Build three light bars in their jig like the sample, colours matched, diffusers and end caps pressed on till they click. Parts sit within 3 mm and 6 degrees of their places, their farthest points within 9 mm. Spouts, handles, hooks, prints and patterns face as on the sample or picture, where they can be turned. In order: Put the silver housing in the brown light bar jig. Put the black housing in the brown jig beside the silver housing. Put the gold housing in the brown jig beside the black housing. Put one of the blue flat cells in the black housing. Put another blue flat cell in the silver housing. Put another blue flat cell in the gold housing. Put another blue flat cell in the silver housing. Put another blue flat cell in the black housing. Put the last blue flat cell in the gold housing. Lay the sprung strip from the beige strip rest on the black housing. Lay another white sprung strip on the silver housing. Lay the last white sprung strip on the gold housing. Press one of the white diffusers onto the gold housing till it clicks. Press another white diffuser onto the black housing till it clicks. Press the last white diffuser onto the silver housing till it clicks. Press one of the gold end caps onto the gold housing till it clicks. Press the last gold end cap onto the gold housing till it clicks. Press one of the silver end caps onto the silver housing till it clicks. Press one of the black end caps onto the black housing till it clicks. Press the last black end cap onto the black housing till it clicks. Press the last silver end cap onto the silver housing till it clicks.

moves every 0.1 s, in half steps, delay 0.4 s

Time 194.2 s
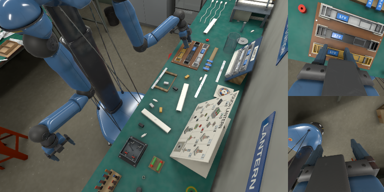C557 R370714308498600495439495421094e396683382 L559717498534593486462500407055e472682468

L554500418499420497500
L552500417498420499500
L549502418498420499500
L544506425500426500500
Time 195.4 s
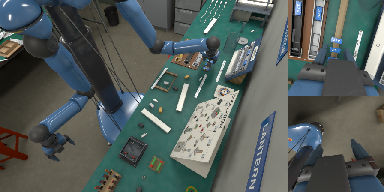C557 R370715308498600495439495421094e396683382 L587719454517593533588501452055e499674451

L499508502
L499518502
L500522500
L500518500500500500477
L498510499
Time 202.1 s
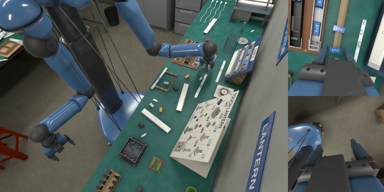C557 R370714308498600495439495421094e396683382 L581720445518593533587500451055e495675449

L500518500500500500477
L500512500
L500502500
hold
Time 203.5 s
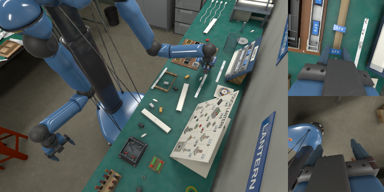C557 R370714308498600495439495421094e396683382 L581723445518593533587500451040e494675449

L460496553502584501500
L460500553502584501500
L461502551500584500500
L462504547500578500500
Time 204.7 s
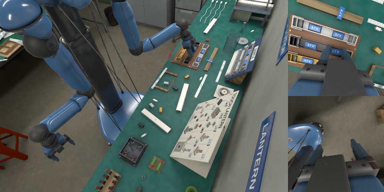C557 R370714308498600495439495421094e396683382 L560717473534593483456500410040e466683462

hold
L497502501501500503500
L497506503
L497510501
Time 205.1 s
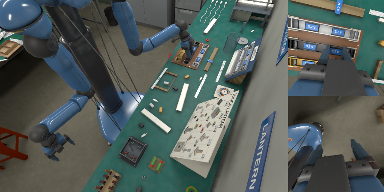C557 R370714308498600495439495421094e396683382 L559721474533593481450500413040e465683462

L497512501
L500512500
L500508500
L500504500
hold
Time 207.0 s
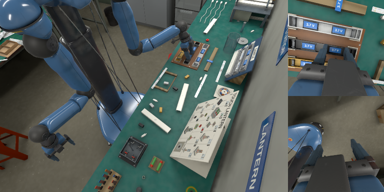C557 R370714308498600495439495421094e396683382 L559722474532593482451500413055e465683462

L560490478500422500500
L561496477500418500500
L558500478499418497500
L556500479499422497500
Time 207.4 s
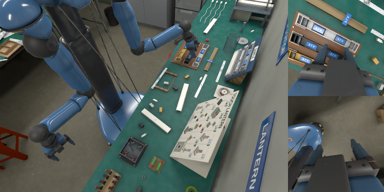C557 R370714308498600495439495421094e396683382 L567717472536593494483500401055e469683462

L550500481500428500500
L546502481500434500500
L539506483501444498500
L529510486499454497500
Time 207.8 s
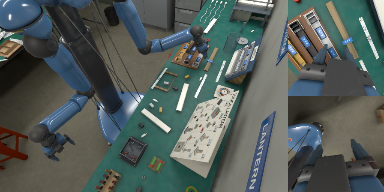C557 R370714308498600495439495421094e396683382 L580716467533593516543500410055e481681460

L516514491498472499500
L505516498500488500500
L502512501
hold
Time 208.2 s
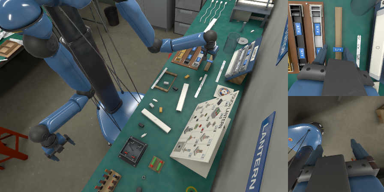C557 R370714308498600495439495421094e396683382 L589717463524593529576501435055e496675456

L500498500
hold
hold
hold
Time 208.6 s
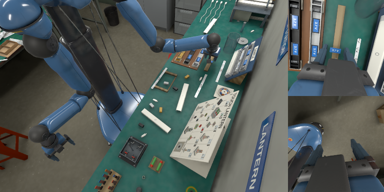C557 R370714308498600495439495421094e396683382 L591720462520593532585500447055e500673454

L500508500
L500518500
L500522500
L500518500500500500477
L500510500
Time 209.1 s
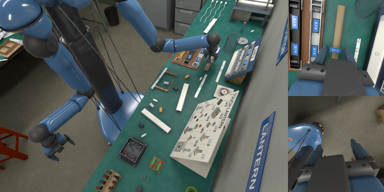C557 R370714308498600495439495421094e396683382 L591720462520593532584500446055e500673454

hold
hold
hold
hold
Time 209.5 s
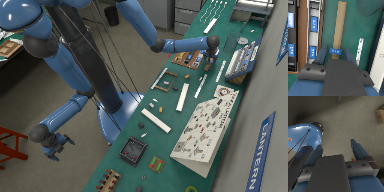C557 R370714308498600495439495421094e396683382 L591724462520593532584500446055e500673454

L500498500
L500488500
L497476501500502500500
L487462506500512500500
L471454512500528500500
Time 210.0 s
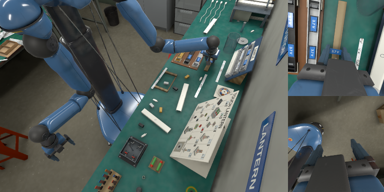C557 R370714308498600495439495421094e396683382 L591724462520593532584500446040e500673454

L449464525500550500500
L430478535500568500500
L420490540500578500500
L416496538500582500500
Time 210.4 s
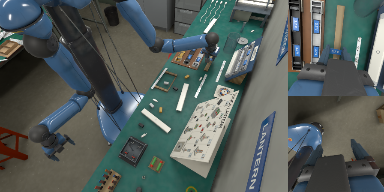C557 R370714308498600495439495421094e396683382 L589718463522593530580500441040e499674455

L414500537502584501500
L414502537502582501500
L418504534502578501500
L423508532502574501500
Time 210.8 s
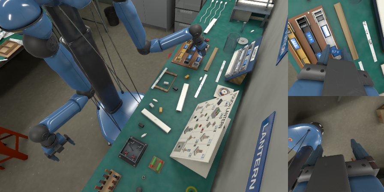C557 R370714308498600495439495421094e396683382 L576714469533593517547499412040e479681460

L433518528501562503500
L448526523499550502500
L469528514500530500500
L487526506502512501500
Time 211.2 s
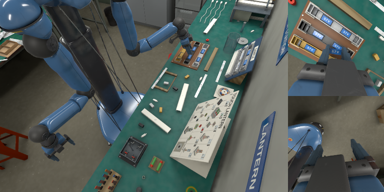C557 R370714308498600495439495421094e396683382 L555714478537593492480500402040e461683460

L497516501
hold
hold
hold
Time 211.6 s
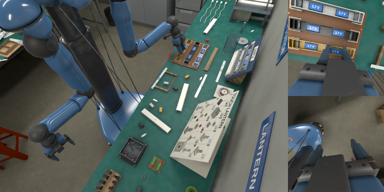C557 R370714308498600495439495421094e396683382 L545719482533593481451500413040e457683458

L500504500
L500508500
L500512500
L500514500
L500512500
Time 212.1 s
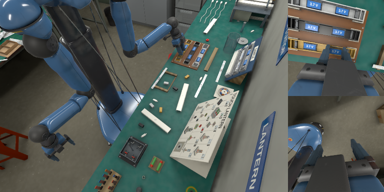C557 R370714308498600495439495421094e396683382 L545721482532593482450500413040e456683458

L500508500
L500504500
hold
hold
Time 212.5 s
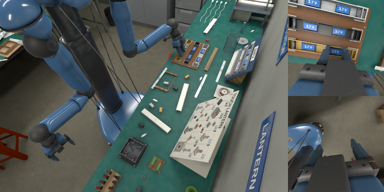C557 R370714308498600495439495421094e396683382 L545724482532593482450500413040e456683458

L500500500500500500515
hold
hold
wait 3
L500494500
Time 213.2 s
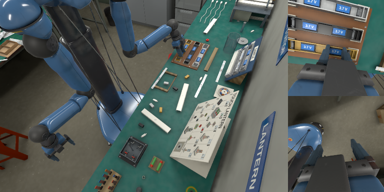C557 R370714308498600495439495421094e396683382 L545724482532593482450500413040e456683458

L500482500
L498468489500502500464
L492458467501502503500
L485462438504502506500
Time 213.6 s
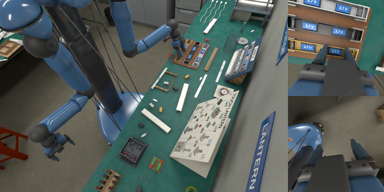C557 R370714308498600495439495421094e396683382 L545724482532593482450500413055e456683458

L477476410506502511500
L471488392506504513500
L467498386508504514500
L464502396509504514500
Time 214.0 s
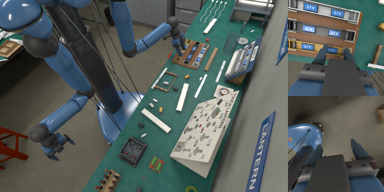C557 R370714308498600495439495421094e396683382 L544717477531594482450500414055e455683458

L458502410509506516500
L442502428508504518500
L416500439508502518500
L397500449509500516500
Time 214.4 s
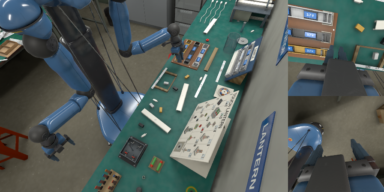C557 R370715308498600495439495421094e396683382 L538715454521597488447501415019e450682459

L391502460508500514500
L400508470506500511500
L417514476505500510500
L445518483502500507500
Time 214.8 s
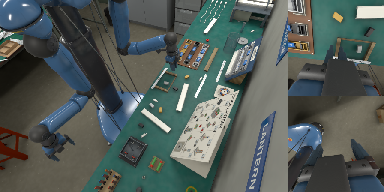C557 R370714308498600495439495421094e396683382 L525715440510599494446501416019e446682464

L473522492
L491520496
L496510499499500502500
hold
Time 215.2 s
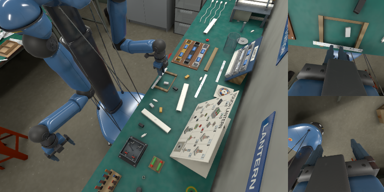C557 R370715308498600495439495421094e396683382 L504716432502600500446501416019e438679474

hold
L500508500
L503516499
L500520500
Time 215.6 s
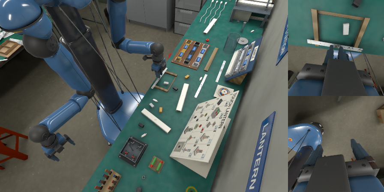C557 R370714308498600495439495421094e396683382 L500720431500600500446500416019e437678476

L500518500500500500481
L500510500
hold
hold
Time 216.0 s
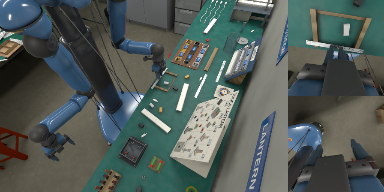C557 R370714308498600495439495421094e396683382 L501722431500600500446500416019e436678476

L500500500
hold
L500498500
L500486500
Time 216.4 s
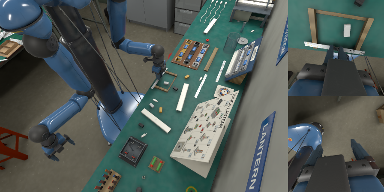C557 R370714308498600495439495421094e396683382 L501724431500600500446500416015e436678477

L504472501
L522460511
L546456525500498500500
L577468539500498496500
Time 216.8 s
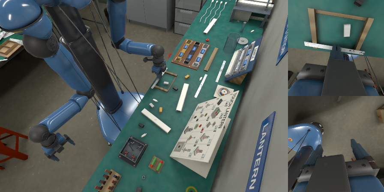C557 R370715308498600495439495421094e396683382 L501724431500600500446500416002e436678477

L600482552497498490500
L609492562499498491500
L609498568502498494500
L603500577503498497500
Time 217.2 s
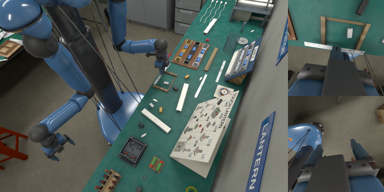C557 R370715308498600495439495421094e396683382 L508716435500600500446500416002e439680472

L598500585503496499500
L591500591
L584502593504498501500
L577502595504498506500
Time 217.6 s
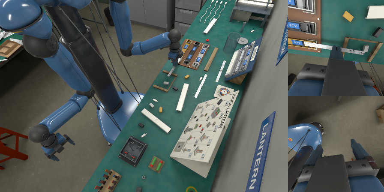C557 R370715308498600495439495421094e396683382 L531714449505600499447501415002e452683461

L571504592502498507500
L562516578500498506500
L549526562
L529530535
